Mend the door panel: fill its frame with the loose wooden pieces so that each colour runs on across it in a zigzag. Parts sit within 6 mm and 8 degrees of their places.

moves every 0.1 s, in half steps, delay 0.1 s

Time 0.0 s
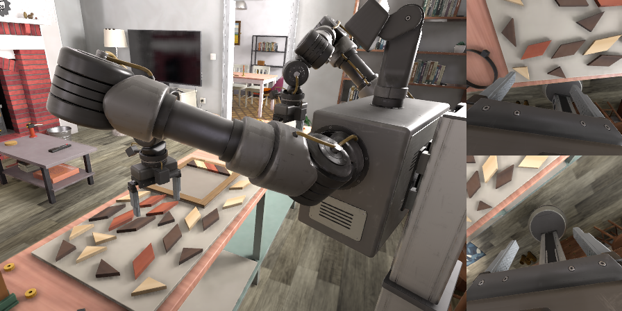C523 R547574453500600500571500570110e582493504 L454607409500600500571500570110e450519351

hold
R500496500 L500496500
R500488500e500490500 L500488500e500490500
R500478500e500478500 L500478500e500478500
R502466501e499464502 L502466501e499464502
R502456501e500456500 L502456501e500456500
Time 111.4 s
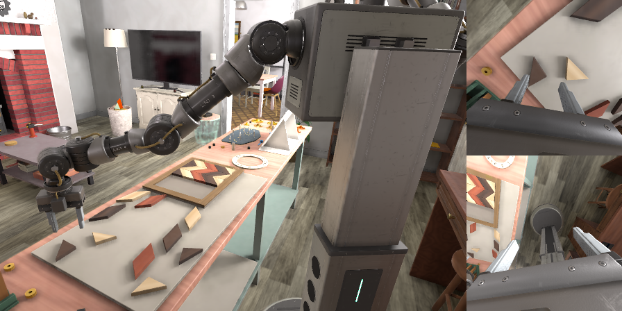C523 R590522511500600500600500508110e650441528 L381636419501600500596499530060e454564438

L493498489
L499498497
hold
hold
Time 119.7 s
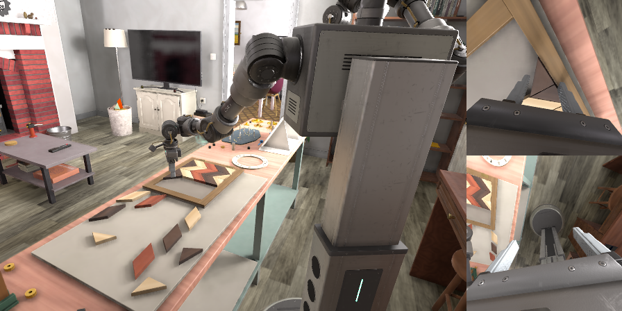C523 R590533511500600500600500508110e649451528 L435647543500600501468499595057e489577502

L484480475498490499500
L470484455500482500503
L453490427500472500500e468520454
L439496407500466500500e459530431
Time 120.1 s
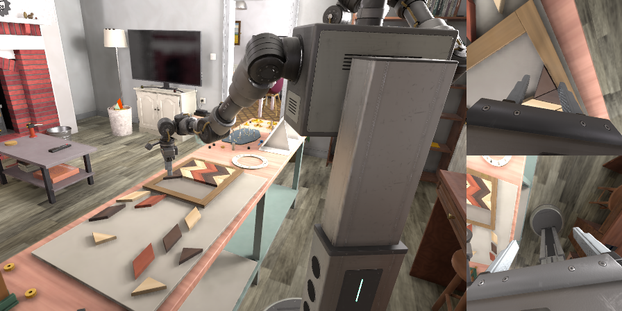C523 R590533511500600500600500508110e649451528 L431644537500600500460500592057e486577500

L429502392500460500500e458528424
L429506388500460500500
L427508387500458500500
L429510392500460500500
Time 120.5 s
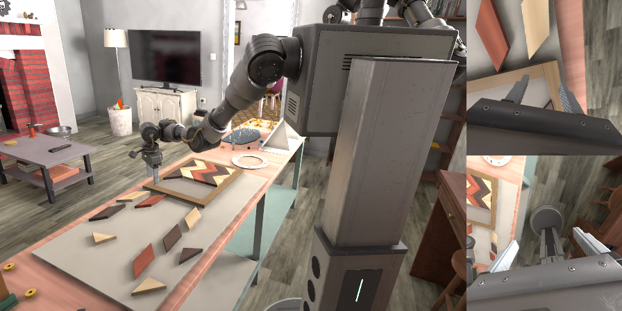C523 R590533511500600500600500508110e649451528 L417644516500600500438500578060e479582487

L438512404500464500500
L450510422500472500500
L466506449498480499500
L481504471
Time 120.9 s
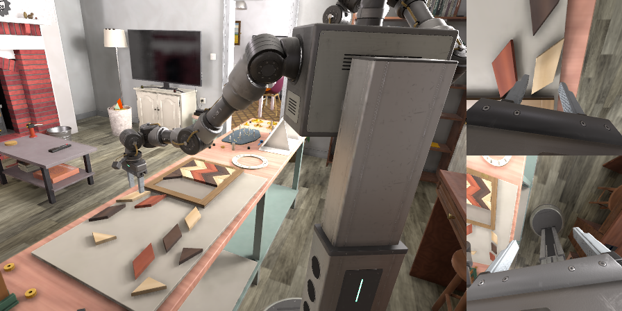C523 R590533511500600500600500508110e649451528 L406646499500600501422500562060e472581480

L495500492499496502500
L501500498
hold
hold
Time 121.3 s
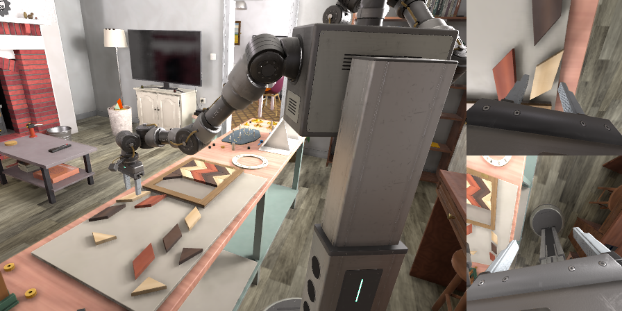C523 R590533511500600500600500508110e649451528 L405647497500600500420500560060e470580479

hold
L500510500
L502520501
L502528501
L502528501500498500500
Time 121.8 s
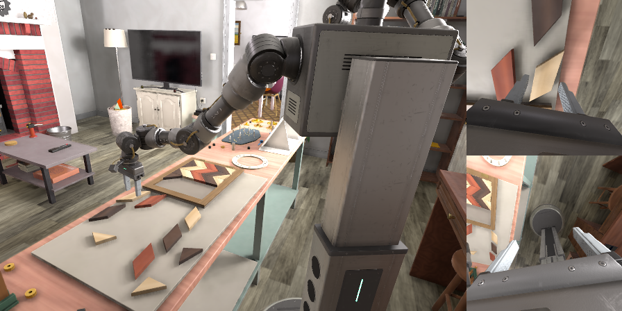C523 R590533511500600500600500508110e649451528 L405648497500600500420500560060e471580480

L500522500
L500512500500500500479
hold
hold
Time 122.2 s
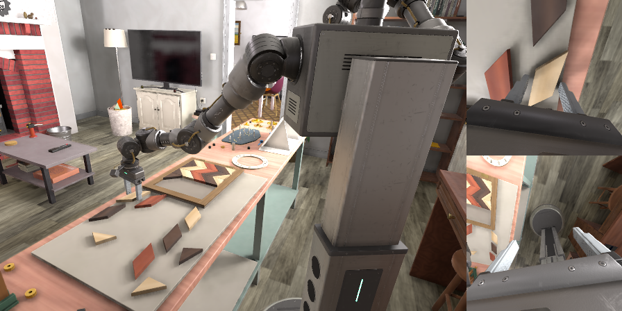C523 R590533511500600500600500508110e649451528 L405653497500600500419500559060e471580481

hold
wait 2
L500498500500500500495
L500490500
L500478500
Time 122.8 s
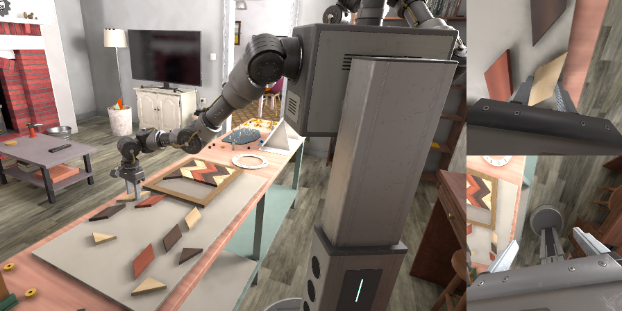C523 R590533511500600500600500508110e649451528 L405653497500600500420500559043e471580481

L502466501
L507460505500502500500
L521464518500510500500
L538472536500518500500e515520484
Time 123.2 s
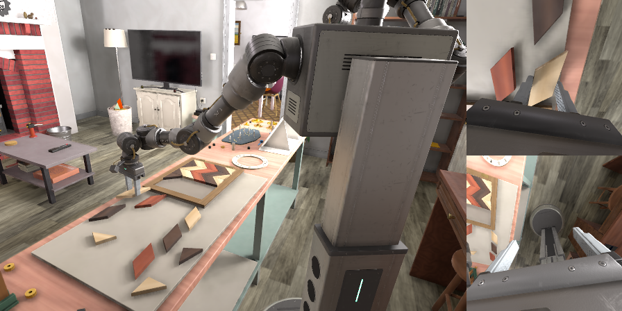C523 R590533511500600500600500508110e649451528 L405647497500600500420500560043e471580480

L562482557500528500500e531534475
L580492573499534497500e541538477
L592500584501540498500e547532490
L594502586501542498500
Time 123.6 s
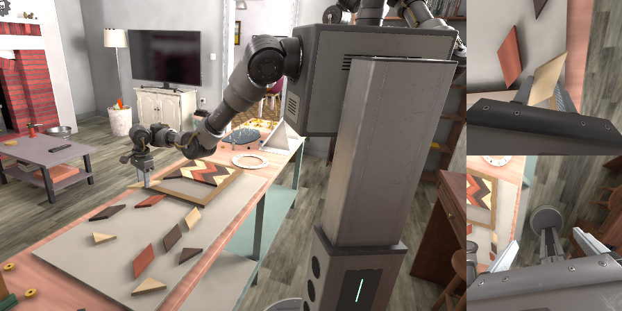C523 R590533511500600500600500508110e649451528 L415643507500600500431500572043e476586476

L596506587501542498500
L592506586501542498500
L580506577502536501500
L566506563502530501500
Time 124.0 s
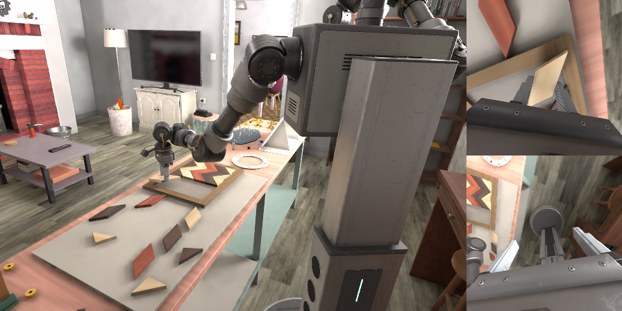C523 R590533511500600500600500508110e649451528 L434644524500600500454501589043e484589478

L545504540500520500500
L524502522500512500500
hold
hold
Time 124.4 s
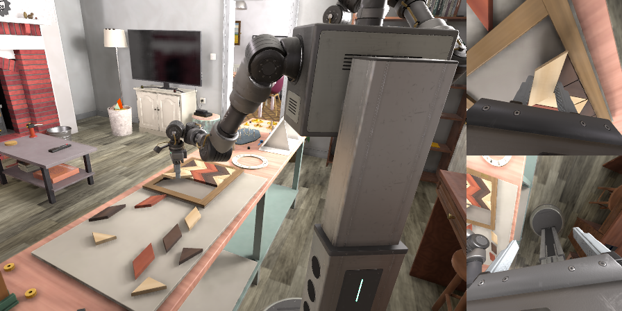C523 R590533511500600500600500508110e649451528 L443645533500600500468500595043e489590482

hold
hold
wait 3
L502502501
L502506501
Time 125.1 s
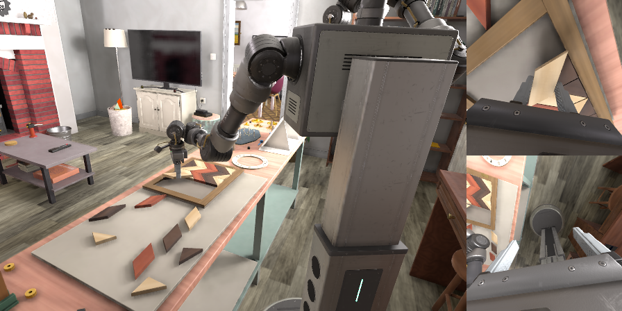C523 R590533511500600500600500508110e649451528 L444645533500600500469500595043e490590482

L502510501
L500512500
L501512503
L501510503
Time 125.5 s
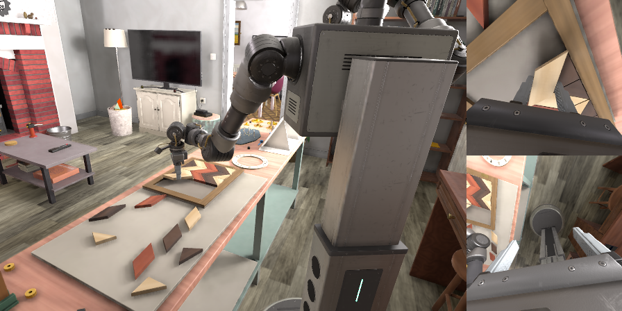C523 R590533511500600500600500508110e649451528 L444647533500600500469500595043e491590483

L500506504
L500502504
hold
L500500500500498500513
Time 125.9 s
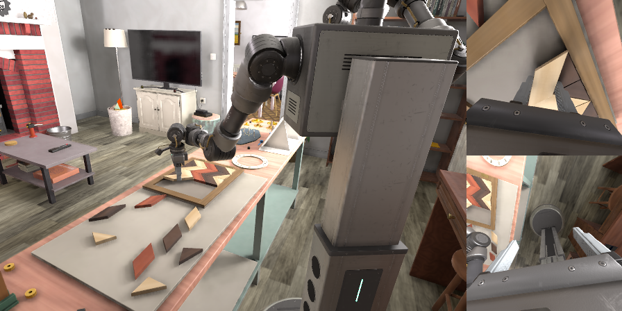C523 R590533511500600500600500508110e649451528 L444648534500600500469500595043e493590485

hold
hold
hold
L500500500
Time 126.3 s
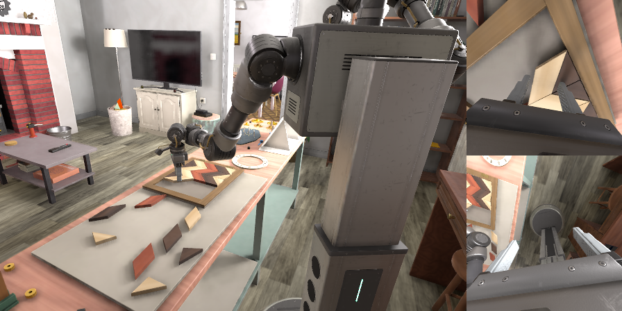C523 R590533511500600500600500508110e649451528 L444648534500600500468500595056e493590485

hold
hold
R500496500 L500494500
R500482500e500482500 L500482500e499482502
R500464500e500464500 L500464500e499464502
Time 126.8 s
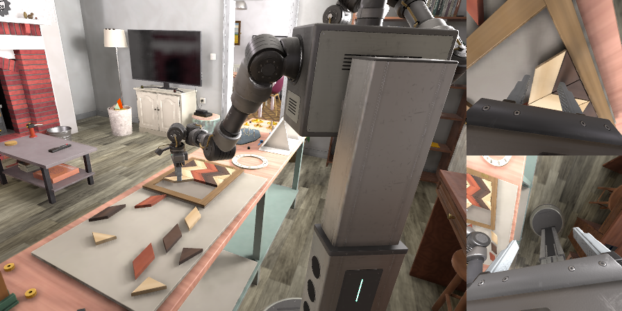C523 R590532511500600500600500508110e649451528 L444648534500600500468500595056e492590485

R501452498e500452500 L500452500e501452503
R503454499e500454500 L503454499e502452501
R503466499e499464502 L501464498e504462501
R500482500
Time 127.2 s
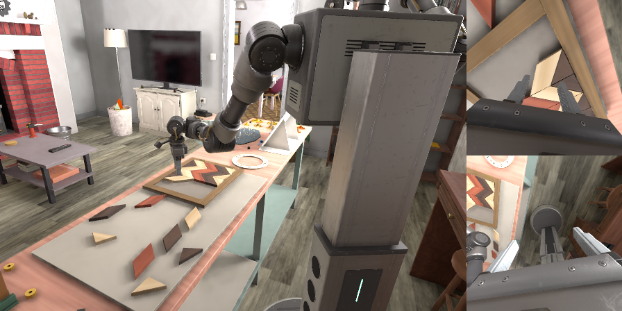C523 R590523511500600500600500508110e650443528 L444639534500600500468500595056e492582485

hold
hold
L499498502
hold
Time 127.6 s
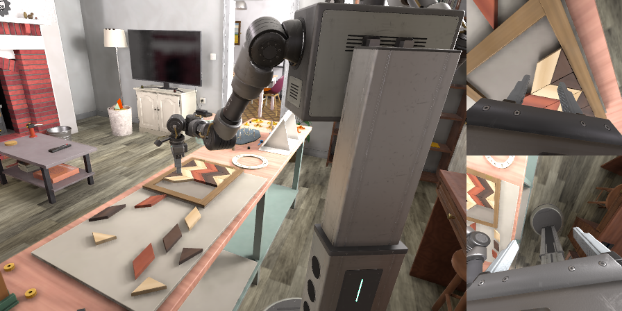C523 R590522511500600500600500508110e649441528 L444638534500600500468500595056e493580485

hold
L498500493500498500503
L494502483500494500500
L482508457500480500500
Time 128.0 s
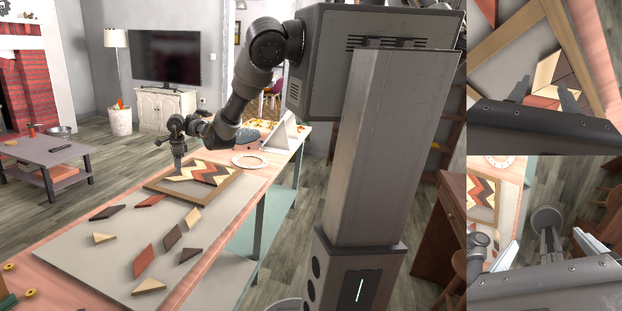C523 R590522511500600500600500508110e649441528 L444638534500600500467500594056e492580485

L469512429500466500500
L457518398500454500500
L449522379500444500500
L447524369500440500500e490518436
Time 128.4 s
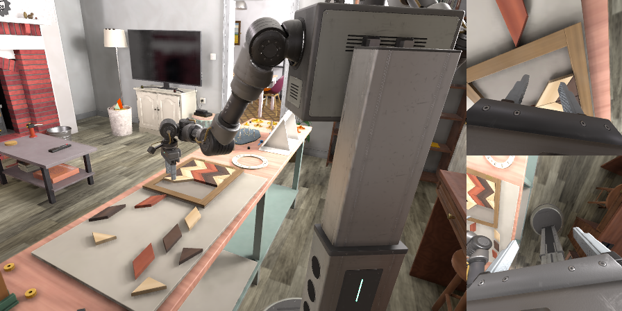C523 R590522511500600500600500508110e649441528 L437641519500600500445500584059e490582478

L446522371500440500500e491514443
R502500501 L453520386498448499500e494510453
L459516404498456499500e495506468
L474510439500472500500e496502482
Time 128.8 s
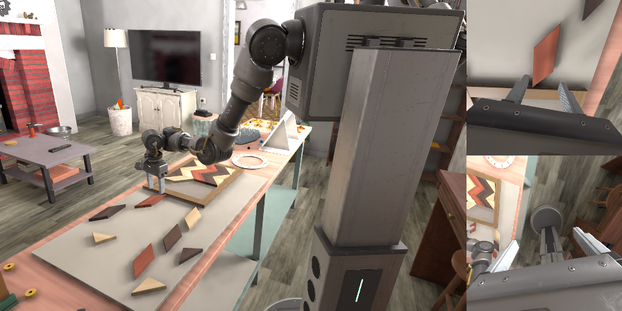C523 R590522511500600500600500508110e649441528 L427645495501600500418500557059e489585467

L487506467499484502500
L496502488
hold
hold
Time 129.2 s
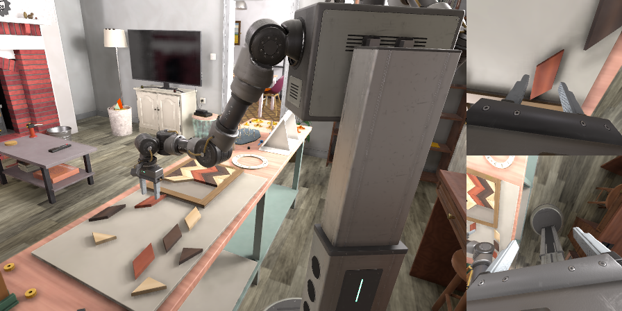C523 R590522511500600500600500508110e650441528 L425646488500600500412500548059e489586465

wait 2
L499510502
L499520502
L501528503
L502530501
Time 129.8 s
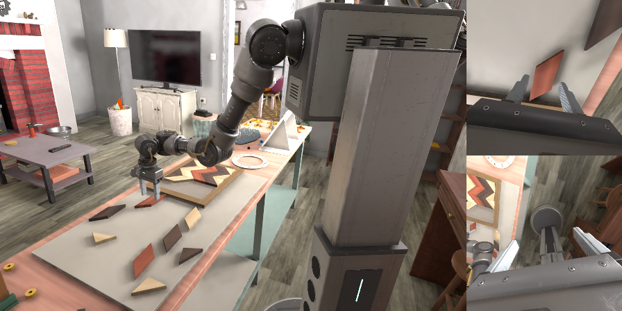C523 R590522511500600500600500508110e650441528 L424648489500600500412500548059e489585466

L502524501
L500512500500500500480
L500502500
hold
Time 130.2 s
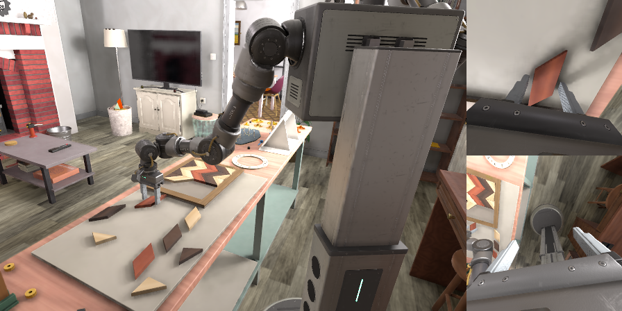C523 R590522511500600500600500508110e650441528 L425653489500600500413500548059e491585470

hold
hold
hold
hold
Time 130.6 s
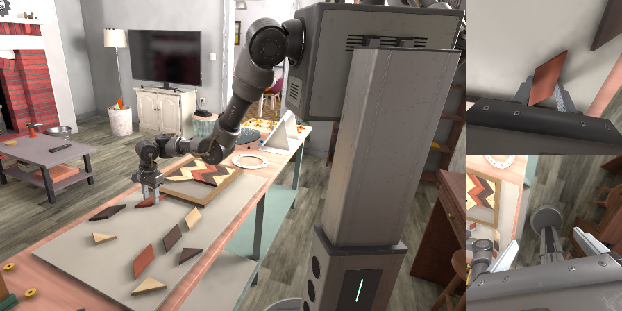C523 R590522511500600500600500508110e650441528 L425653489500600500413500548043e491585470

hold
L501498498500500500494
L501490498
L500480500
L501468503
L504460506500504500500
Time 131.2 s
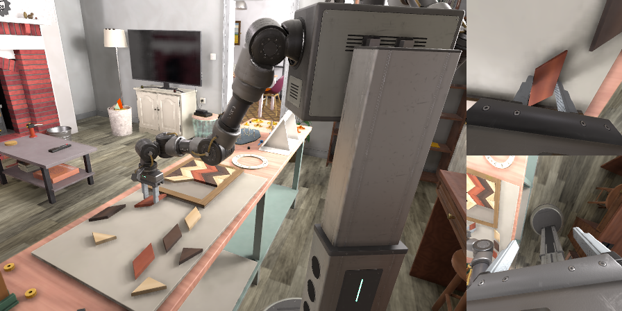C523 R590522511500600500600500508110e650441528 L425651489500600500413500548043e491585469

L516462519500512500500
L533472538501522498500
L554484561501532498500
L569492577501542498500e530514494
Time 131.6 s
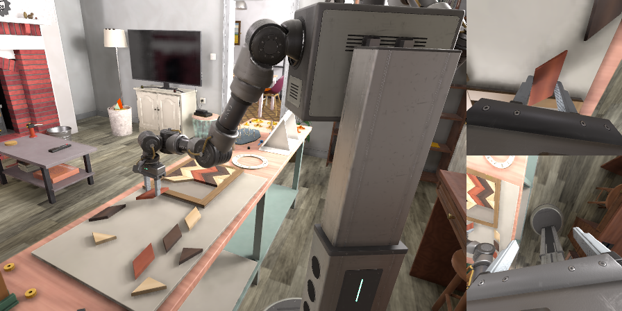C523 R590522511500600500600500508110e650441528 L427644492500600500416500555043e488586463

L580498588500550500500e538514506
L580502590502552501500e536510518
L581504590502552501500e536506530
L576506588501548498500e534502534
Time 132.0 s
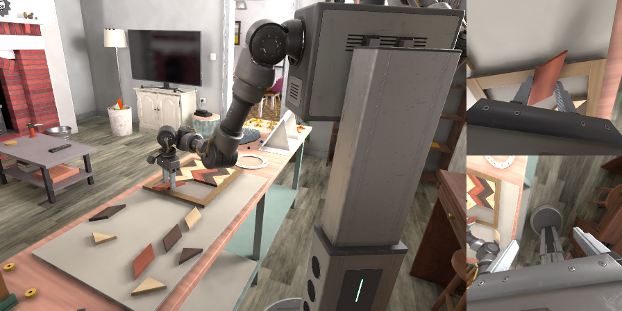C523 R590522511500600500600500508110e650441528 L442643508500600500437500578043e494588463

L569506579501544498500e532500533
L555506563500536500500e527500529
L538502542502524501500
L519500522502512501500
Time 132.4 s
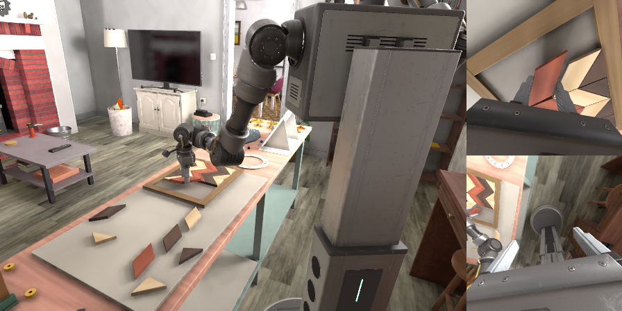C523 R590522511500600500600500508110e650441528 L455645524500600500463501593043e500588469

hold
hold
hold
hold
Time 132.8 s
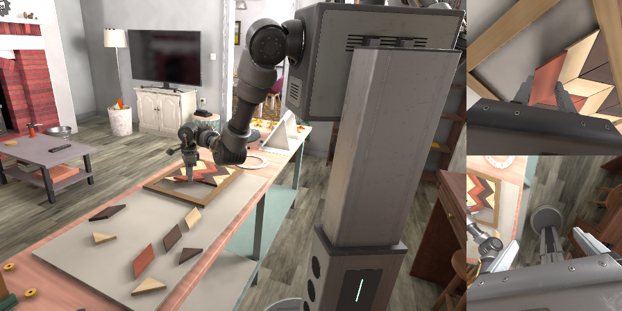C523 R590522511500600500600500508110e650441528 L458645527500600500468500595043e502588471

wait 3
L500502500
L502506501
L502510501
L502512501
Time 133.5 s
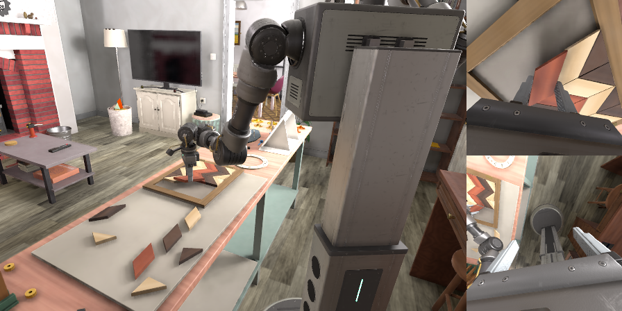C523 R590522511500600500600500508110e650441528 L458645527500600500468500595043e502588471

L500512500
L501510503
L499508502
L501504503
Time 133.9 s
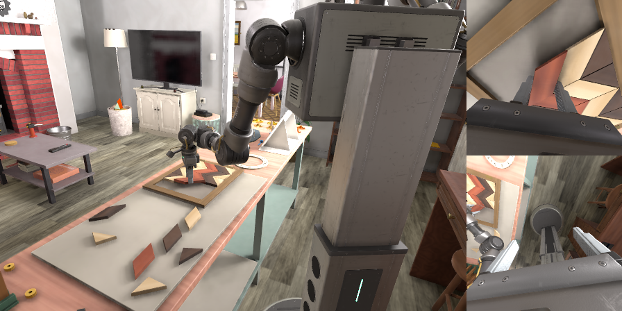C523 R590522511500600500600500508110e650441528 L458648527500600500468500595043e504588473

L499502502
L499500502500500500513
hold
hold
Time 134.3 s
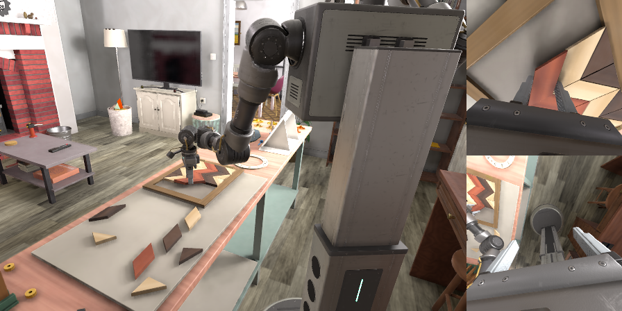C523 R590522511500600500600500508110e650441528 L458648527500600500468500595043e505588473

hold
hold
L500494500
L501488498
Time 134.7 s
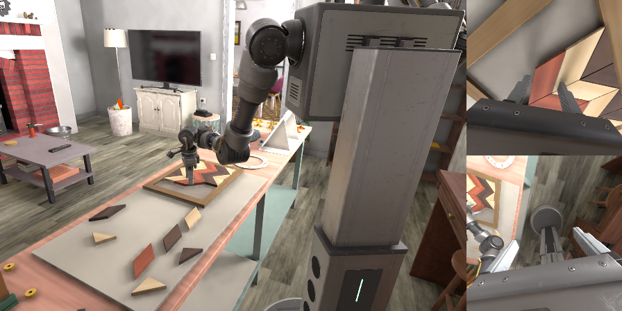C523 R590522511500600500600500508110e650441528 L458648527500600500468500595056e505588473

L499482497
L494480493498498499500
L476480478500492500500
L453484459500484500503
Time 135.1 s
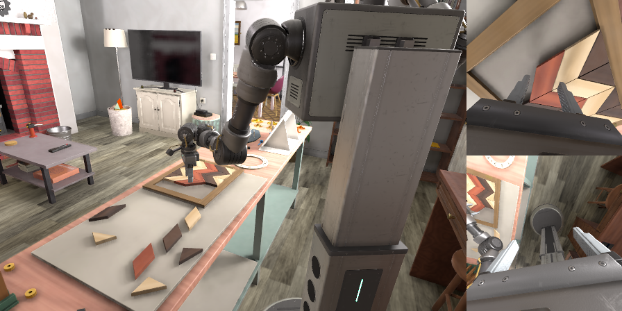C523 R590522511500600500600500508110e650441528 L457645527500600500467500595056e502588472

L426490434500474500500
L406494416500466500500
L395500405500462500500
L391500404500462500500
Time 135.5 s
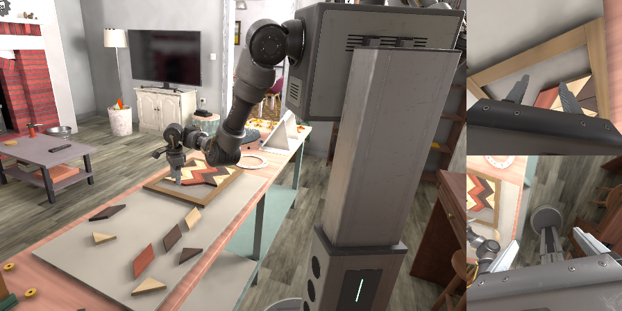C523 R590522511500600500600500508110e650441528 L442643513500600500451500587059e496588467

L392500402498462499500
L388500400498460499500
L390502401500460500500
L386504400499460502500
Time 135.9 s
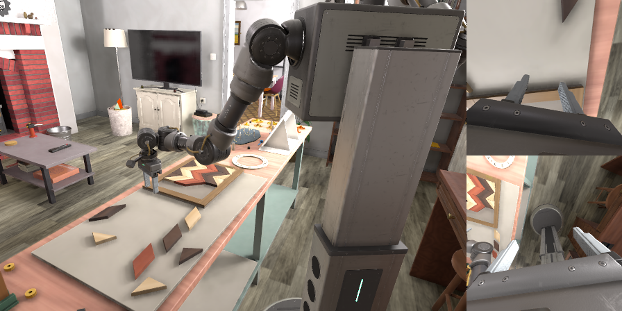C523 R590522511500600500600500508110e650441528 L421643494501600500430501571059e487585466

L390508401499462502500
L393512404497462501500
L406512416497466501500
L423508433499472502500
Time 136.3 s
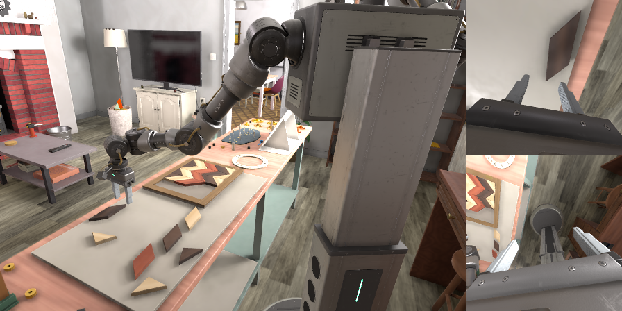C523 R590522511500600500600500508110e650441528 L399645475501600500413501550059e472576468

L448504455499482502500
L472502477
L490500492499496502500
hold
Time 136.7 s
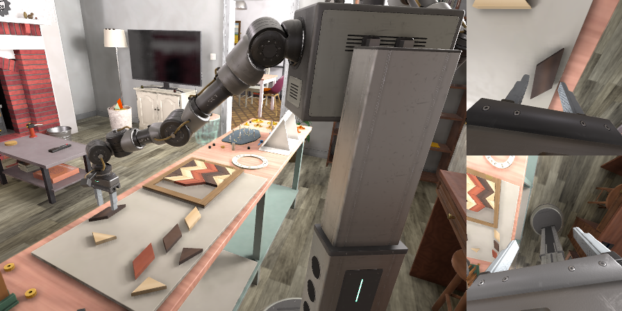C523 R590522511500600500600500508110e650441528 L390647467501600500409501541059e460567465

hold
hold
hold
L501510498
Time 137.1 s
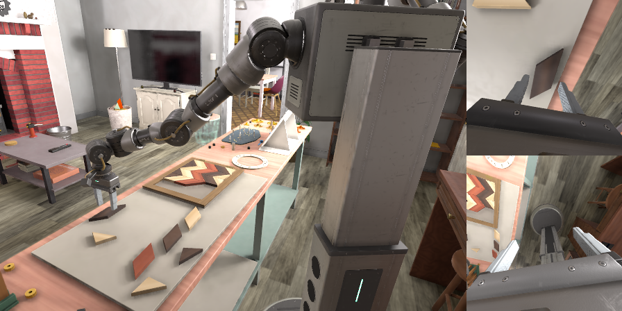C523 R590522511500600500600500508110e650441528 L390646467500600500408500540059e460567465

L501520498
L501528498
L500528500
L500522500
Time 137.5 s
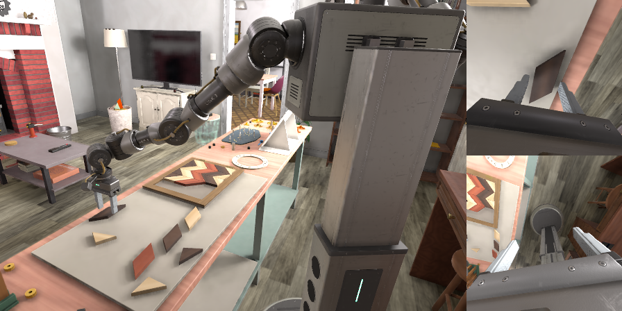C523 R590522511500600500600500508110e650441528 L390650467500600500408500540059e459566465

L500512500500502500480
hold
L502500501500500500500
hold
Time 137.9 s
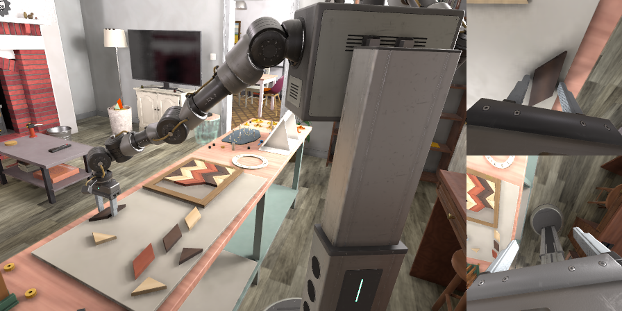C523 R590522511500600500600500508110e650441528 L390653467500600500409500541049e458565464

hold
hold
L500498500500500500494
L501490498
L501478498
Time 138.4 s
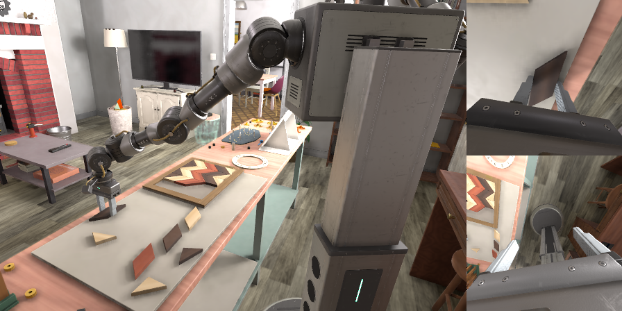C523 R590522511500600500600500508110e650441528 L390653467500600500408500540043e458565465

L502466501
L507460505500502500500
L526464516500508500500
L549472529498514499500
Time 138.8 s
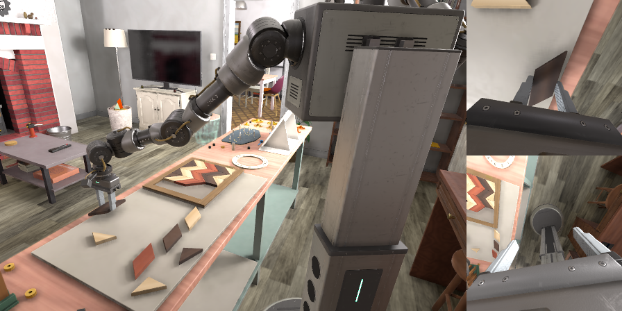C523 R590522511500600500600500508110e650441528 L391646467500600500409500541043e460567466

L578484548498522499500
L598492564500528500500
L612500572501532498500
L616500573501534498500
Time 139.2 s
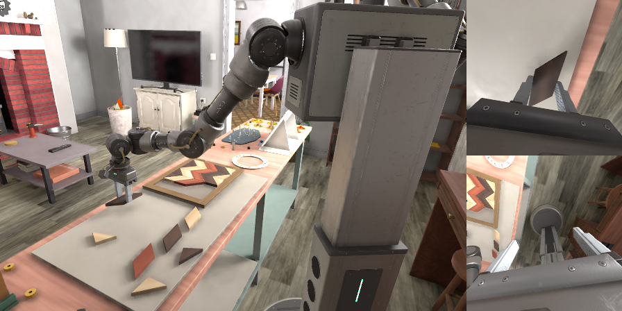C523 R590522511500600500600500508110e649441528 L406643477499600500416500554043e474578466

L618502574501536498500
L618502574501534498500
L619502575501534498500
L618500574501534498500
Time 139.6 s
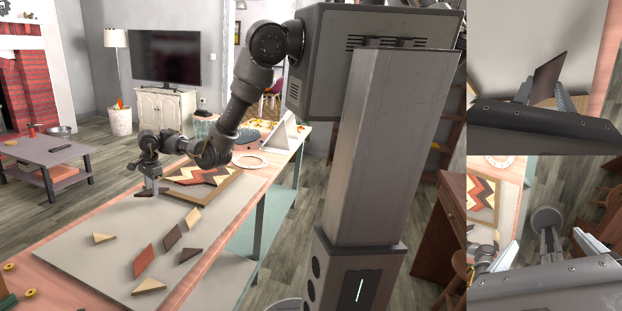C523 R590522511500600500600500508110e650441528 L428643492500600500431500572043e488587460

L619502575501536498500
L618504574501534498500
L618506574500534500500
L612506572500532500500
